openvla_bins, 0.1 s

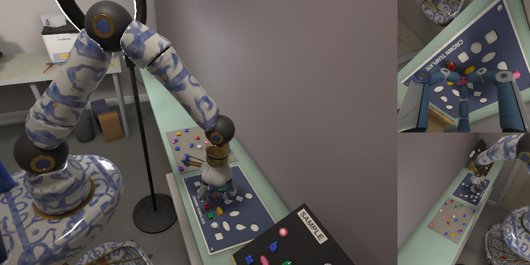R 46 194 723, -2 80 60, 75 -39 53, 16, tips 0 -16 132, 13 7 132, -14 8 133. Base. Camera 1467, 1 -80 -60

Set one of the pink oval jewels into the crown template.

133 137 117 128 110 115 2 128 128 128 128 128 128 128 128 128 128 128 128
